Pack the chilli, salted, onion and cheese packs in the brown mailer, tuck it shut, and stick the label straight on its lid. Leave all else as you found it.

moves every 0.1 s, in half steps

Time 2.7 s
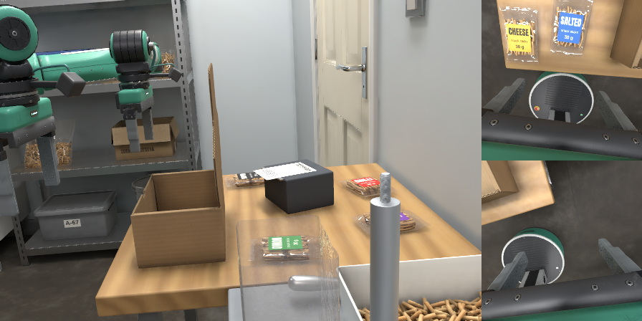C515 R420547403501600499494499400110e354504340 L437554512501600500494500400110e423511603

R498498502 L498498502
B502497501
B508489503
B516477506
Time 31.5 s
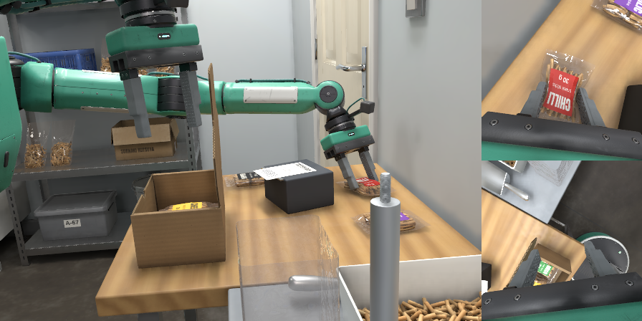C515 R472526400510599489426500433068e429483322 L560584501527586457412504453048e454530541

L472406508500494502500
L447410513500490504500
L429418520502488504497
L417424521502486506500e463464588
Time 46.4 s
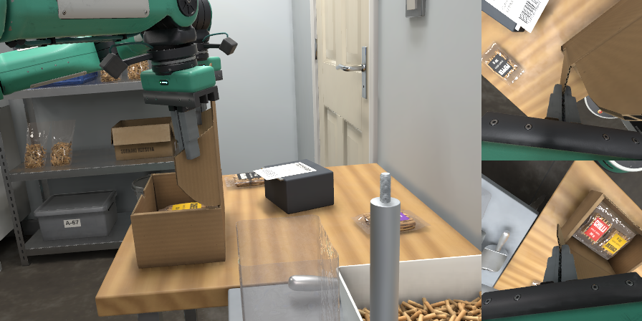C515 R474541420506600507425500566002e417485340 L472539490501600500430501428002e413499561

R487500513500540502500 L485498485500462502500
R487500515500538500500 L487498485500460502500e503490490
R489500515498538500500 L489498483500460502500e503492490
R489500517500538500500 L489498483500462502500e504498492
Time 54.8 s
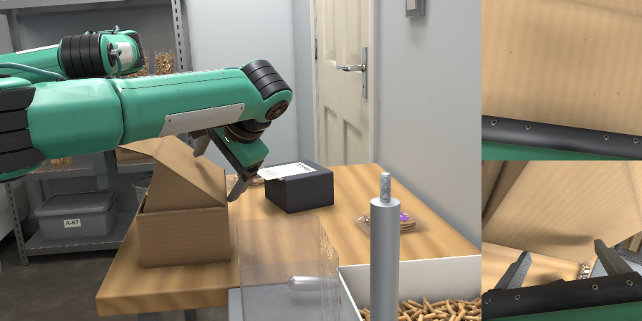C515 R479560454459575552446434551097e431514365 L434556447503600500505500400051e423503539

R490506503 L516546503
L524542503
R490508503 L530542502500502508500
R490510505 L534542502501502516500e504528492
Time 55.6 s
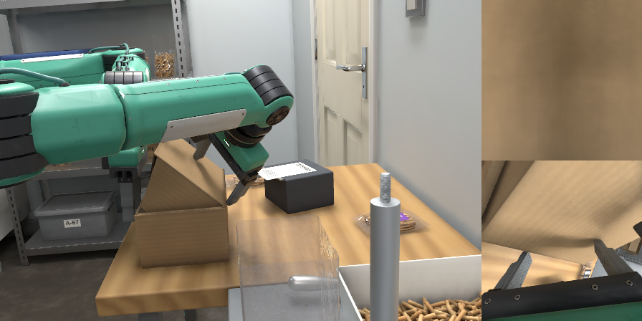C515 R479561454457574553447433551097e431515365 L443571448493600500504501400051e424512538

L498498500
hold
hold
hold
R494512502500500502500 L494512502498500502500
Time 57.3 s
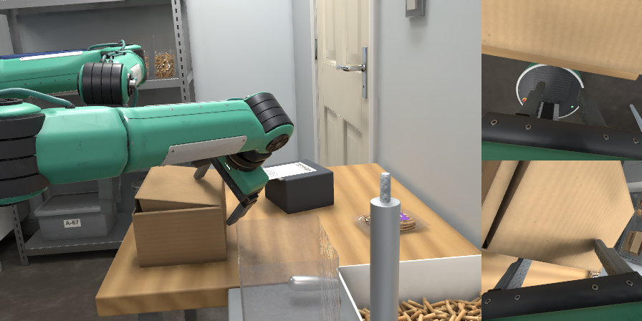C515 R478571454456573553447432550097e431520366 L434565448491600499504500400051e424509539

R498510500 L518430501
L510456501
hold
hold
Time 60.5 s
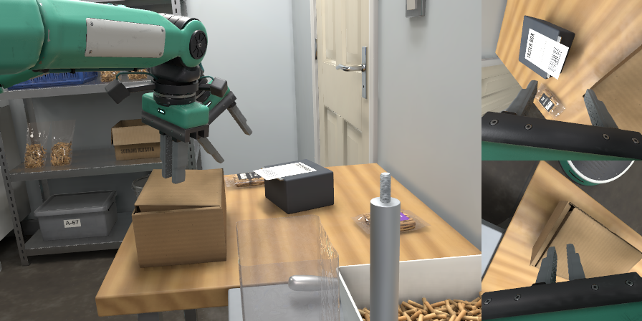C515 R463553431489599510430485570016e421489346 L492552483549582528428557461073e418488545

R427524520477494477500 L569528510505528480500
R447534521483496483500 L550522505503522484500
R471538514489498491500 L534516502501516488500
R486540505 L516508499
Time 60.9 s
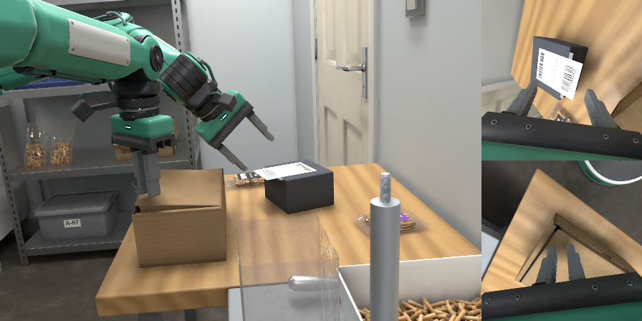C515 R454559434500600500427500569016e421485349 L502556484560576523429565473073e419492547

R494536500
R498532498 L498498498
R498528498
R498518498
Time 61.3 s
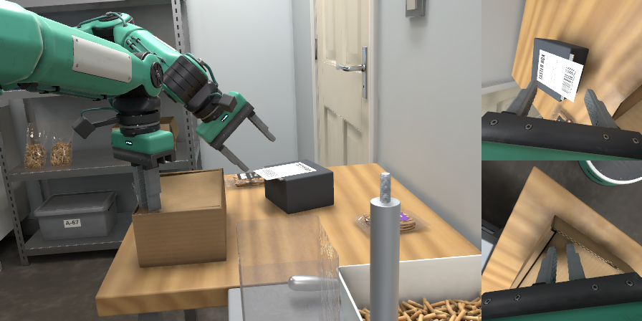C515 R453565434500600500427500569016e422488349 L502556484562576523429566473073e419493547

hold
L500500500
hold
hold
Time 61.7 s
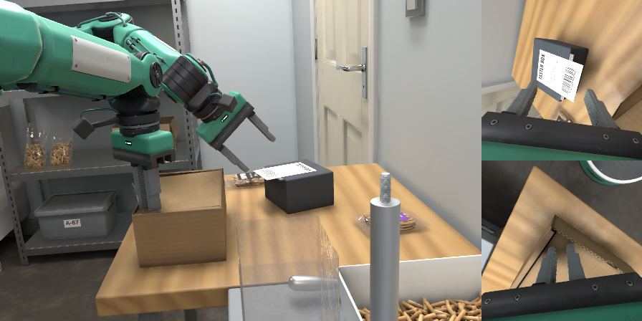C515 R453565434501600500427501569016e422488349 L502556484561576523429565473073e419493547

hold
hold
hold
hold
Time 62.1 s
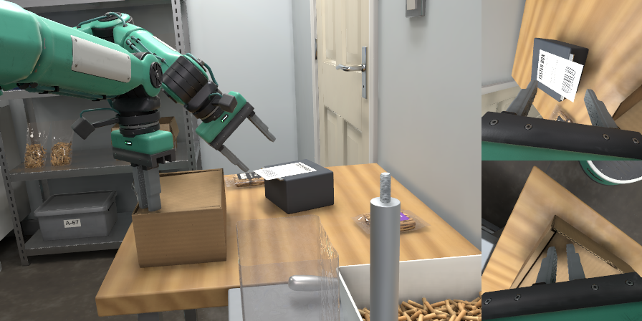C515 R453565434501600500427501569016e422488349 L502556484561576523429565473073e419493547

hold
hold
hold
hold
hold
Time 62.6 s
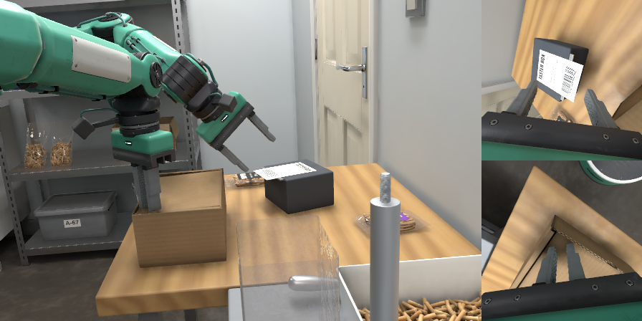C515 R453565434501600500427501569016e422488349 L502556484561576523429565473073e419493547

hold
hold
hold
hold
hold
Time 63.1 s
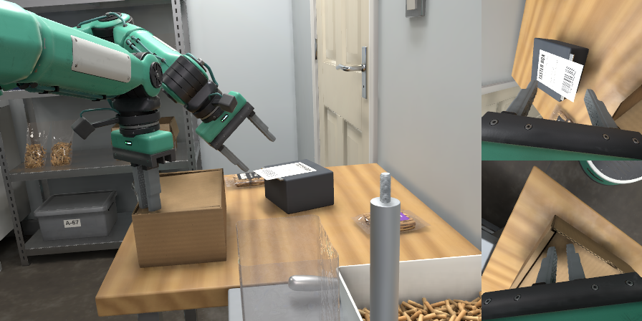C515 R453565434501600500427501569016e422488349 L502556484561576523429565473073e419493547

hold
hold
hold
hold
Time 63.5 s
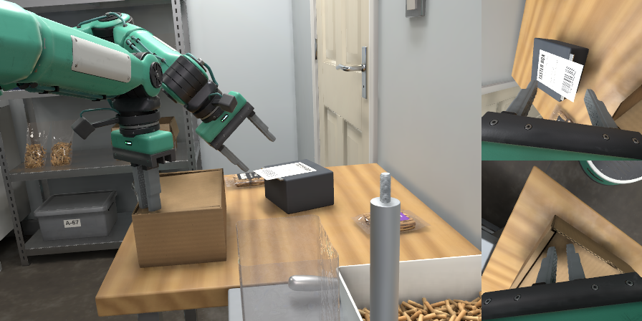C515 R453565434501600500427501569016e422488349 L502556484561576523429565473073e419493547

hold
hold
hold
hold
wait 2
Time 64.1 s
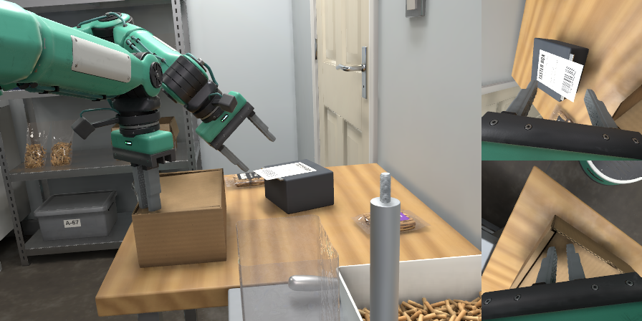C515 R453565434501600500427501569016e422488349 L502556484561576523429565473073e419493547

hold
hold
hold
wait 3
R516478495 L512516505502502500500
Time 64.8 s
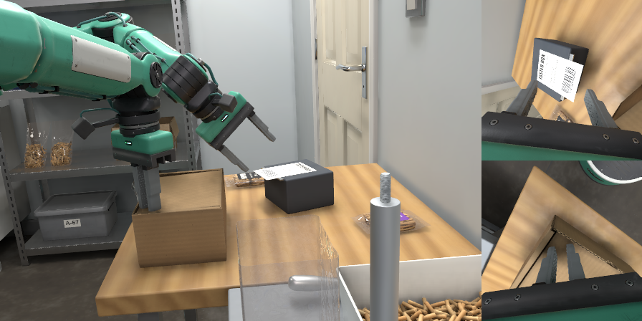C515 R453565434500600500427501569016e422488349 L502556484562576522429566473073e419493547

R535448490 L525534509
R567440484 L527538510
R585456479 L521528509
R581474481 L512516505
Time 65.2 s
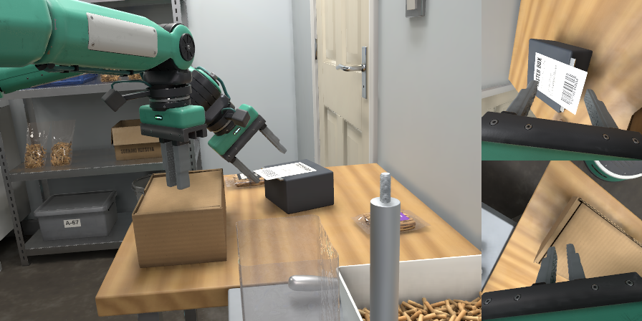C515 R469555431499600499427500569016e423487351 L508564486561576523429565474073e420498546

R559486488
R532492494500498500500
hold
hold
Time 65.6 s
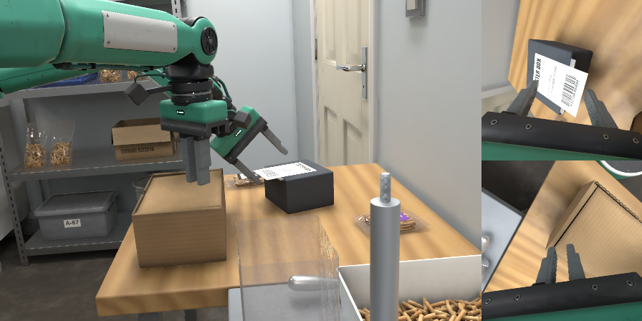C515 R475554430499600499427499568016e424488353 L508564486562575523429566474073e421498546

L498498500500500500460
L498498500500500500460
L498498500500500500460
L504496504500500498460
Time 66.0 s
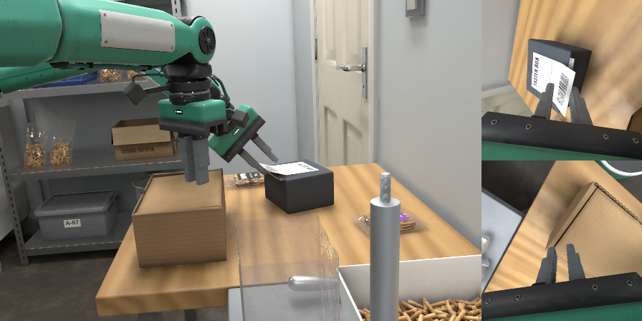C515 R475554430499600499427500568016e424488353 L507564486561576523429566475024e420498546

L506504504500500500476
L498500500
L492500498
R498498500 L488472497e498482496
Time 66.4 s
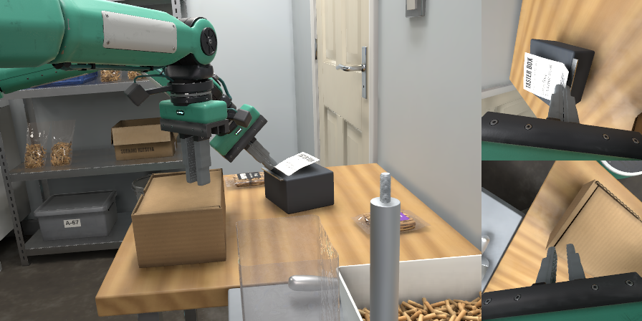C515 R475554430499600499427500568016e424488353 L508563486562575523429566474000e420498546

L484436495e492466502
L477406491500502500500e488452505
L469400486502504496500e486450505
L448420469505510488500e484454507
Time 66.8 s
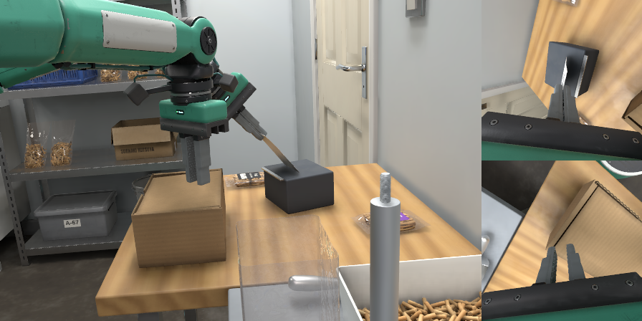C515 R475554430499600499427500568016e424488353 L503545484564573522430568477000e418488547

L427452452507518480500e488468505
L414480441507524476500e490478507
L408496439505526476500
L406504439503522476500
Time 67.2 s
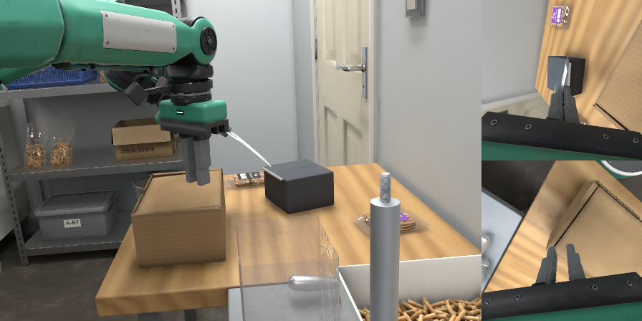C515 R475554430499600499427500568016e424488353 L485541471579560513441580491000e415482549

L408504439503518476500
L408508439503514478500e514498465
L411510443501512482500e515500455
L425510456499510486500
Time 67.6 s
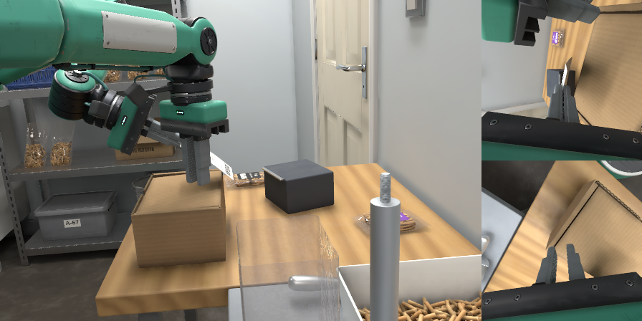C515 R475554430499600499427500568016e424488353 L467543458588547505453588498000e418482542

L448508471499508490500
L473504486
L490500495
hold
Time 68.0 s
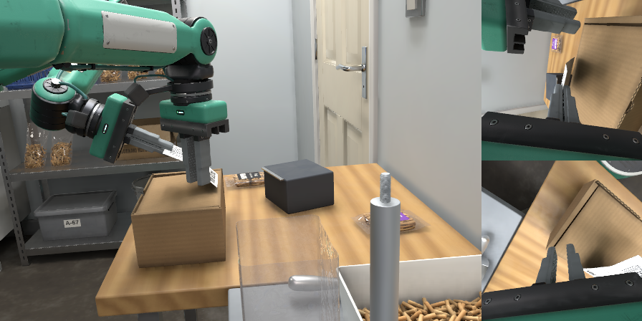C515 R475554430499600499427500568016e424488353 L462544455590544503456590499000e419483538

hold
R498500528e508494526 L488512501
R497502558e517498549 L480528499498500498500
R497504582500500498500e522502567 L474538500
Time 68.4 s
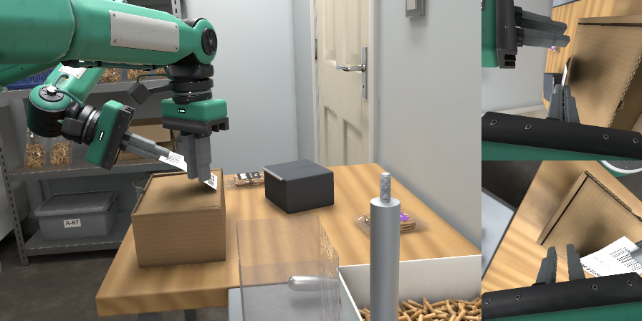C515 R475555438499600500427500568016e425487358 L460548454590543502457590498000e420484537

R495508590 L472540502
R495510584502500498500 L476540499
R494514568 L480540499
R496526540 L486536499e507520486
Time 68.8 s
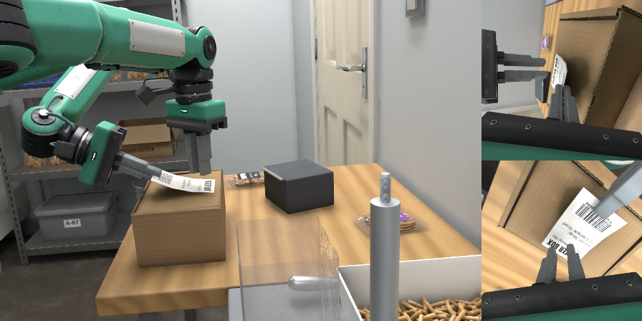C515 R474558454500600500427500568016e429488372 L455557454590543502457590498000e422491534

R499536516 L492530500e505516490
R498534502 L496516498
R498526500
R498514500
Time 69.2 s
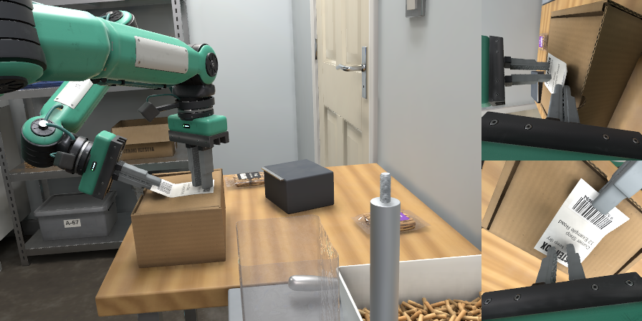C515 R474564455500600500427500568016e430492374 L455560454590543502457590498000e423493532

R498506500
hold
hold
hold
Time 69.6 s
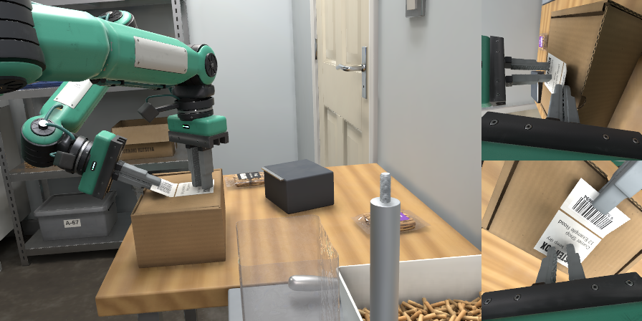C515 R474564455500600501427500568016e430492374 L455560454590543502457590498000e423493532

hold
hold
hold
hold
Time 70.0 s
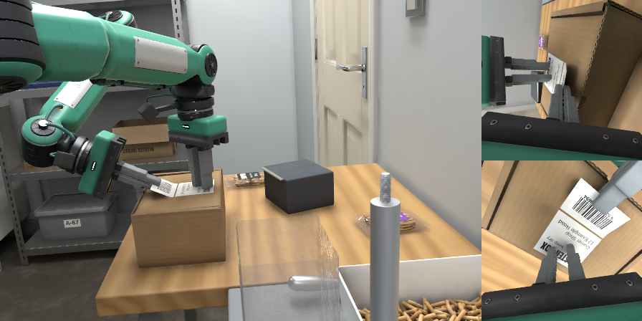C515 R474564455500600501427500568016e430492374 L455560454590543502457590498000e423493533

hold
L498496500500500500513
L498494500
L496492500
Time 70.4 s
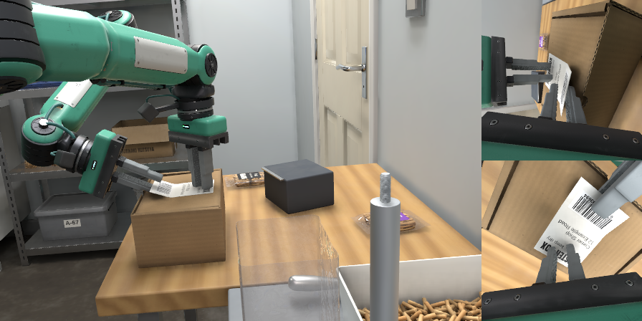C515 R474564455500600501427500568016e430492374 L455559454590543502457590498013e423493533

L492490500
L472478500
L452462497
L445440487500506502500
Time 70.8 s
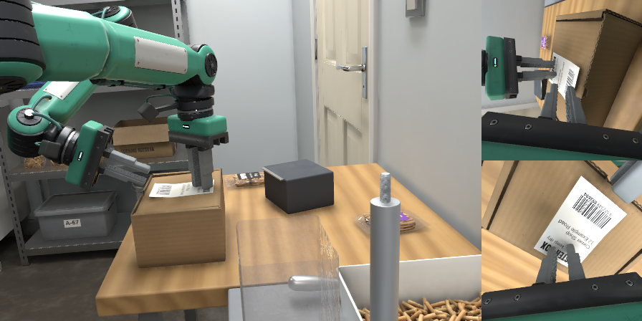C515 R474564455501600501427500568016e430492374 L448553453590544502456590498013e423490532

L447424479498512504500e484450505
R496508498 L453412481498514504500e479440519
R496510496498500502500 L461408492498516502500e472444538
L485412521498512500500e462448568
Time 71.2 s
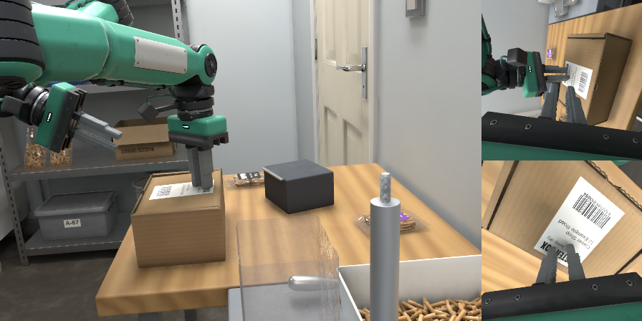C515 R474564455501600500427500568016e430492374 L439535451589546491454589502013e418479536

R496508496 L507418548500508498540
R496498498 L524426567502506498540
R492486496 L532436574502504498540
R470482498 L537448580502504496536
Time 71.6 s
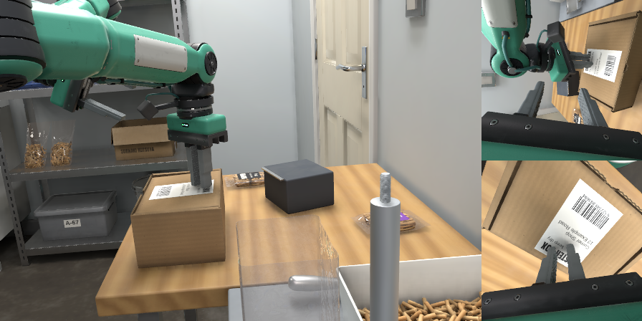C515 R473563455500600500427500568016e430492374 L445521465589545488456590505064e406472557

R446484499 L537462584502506496500e428512612
R448496499 L535482588502510498500
R468506498 L531504586502516498500
R486520499 L527538581502520500500
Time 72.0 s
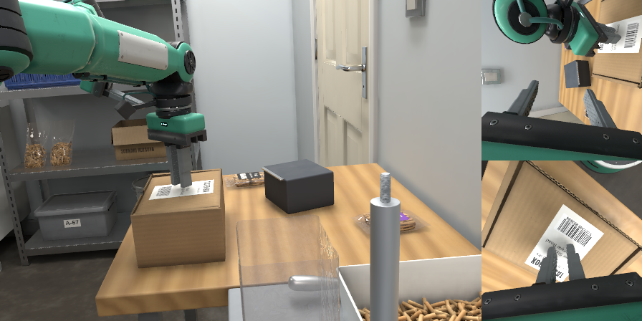C515 R464563454500600500427500568016e429490370 L452519484588543481458590511070e390478581

R496526498 L522560571502522502500
R498518498 L516574561500524502500
R500510498 L515574551498522500500e439566556
R500498498 L514566537496516500500e456546537
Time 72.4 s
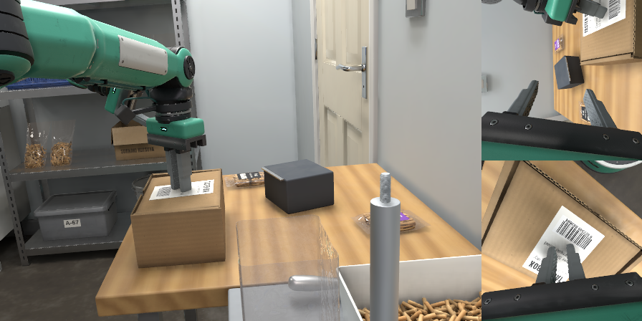C515 R464565455500600500427500568016e429491370 L455534497584544467459590517070e374494597

R494486496 L513550521496510500500e477534519
R470482498 L507526510
R446484497
R450496497 L496496496
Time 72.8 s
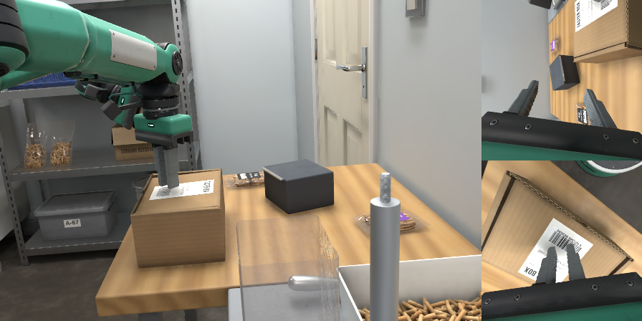C515 R457562454500600500427500568016e428488368 L457539499582544464460590517070e371498600

R470506496
R486520499
R496524498
R498516498
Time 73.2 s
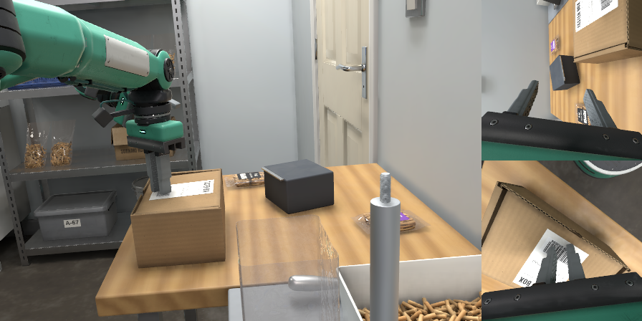C515 R454565454500600500427500568016e428489367 L457539499582544464460590517070e371498600

R498512498
hold
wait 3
L500496496
L502496496
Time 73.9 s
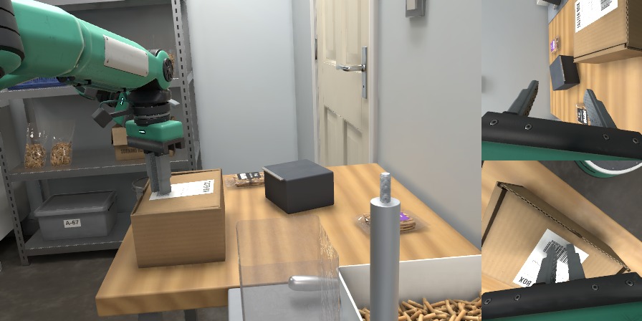C515 R454565454501600500427500568016e428489367 L457539499582544464460590517070e371498600

hold
hold
hold
R498474496e496484502
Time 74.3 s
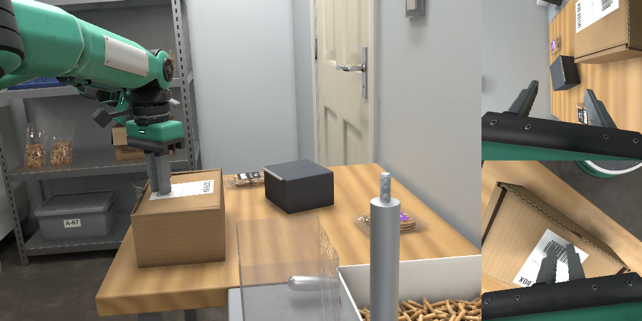C515 R454565454500600500427500568016e428489367 L457539499582544464460590517070e371498600

R495440490500500502540
R492420462500500500540
R486428431500500500539
R487442409 L496496496500500500500
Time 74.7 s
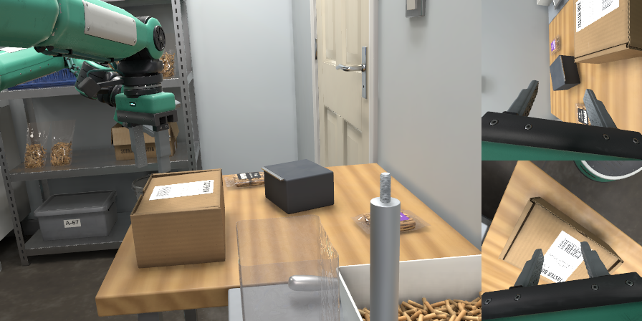C515 R453550444500600500427500568068e424482359 L457539499582544464460590517070e371498600

R486454401
R484460401
R484462405e455490420
R487468423e460490438
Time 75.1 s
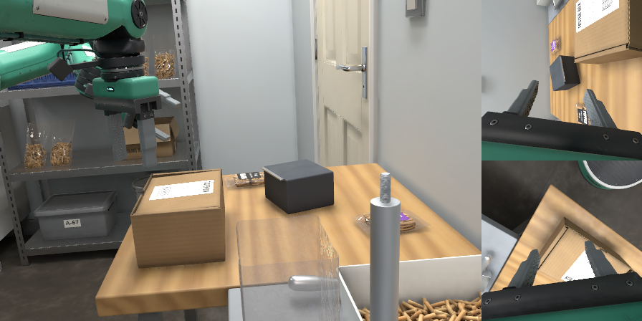C515 R451542424500600500427500568070e415479341 L457539499582544464460590517070e371498600

R491476444
R494488472
R497496490
hold
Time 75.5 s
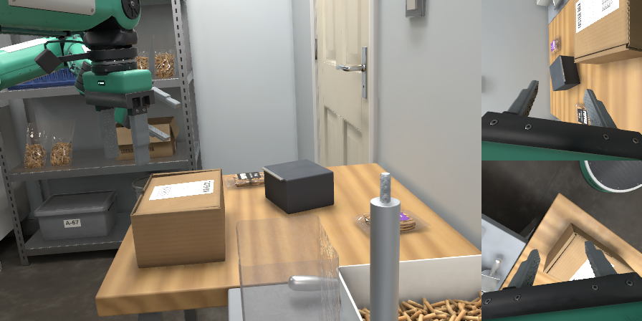C515 R451540419500600500427500568070e411478335 L457539499582544464459590517070e371498600

hold
hold
hold
hold
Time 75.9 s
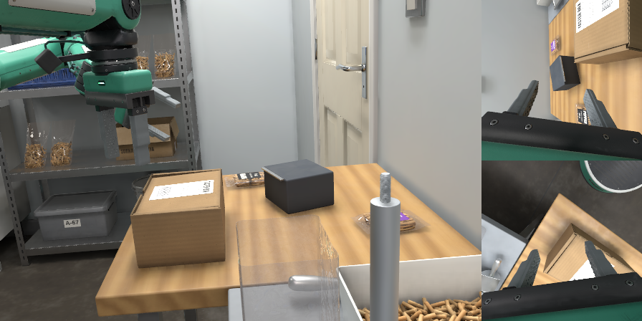C515 R451540419500600499427500568070e411478335 L457539499582544464460590517070e371498600

hold
hold
hold
hold
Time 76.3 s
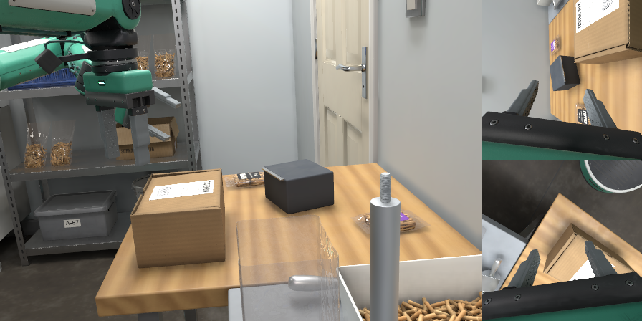C515 R451540419500600499427500568070e411478335 L457539499582544464460590517070e371498600

done
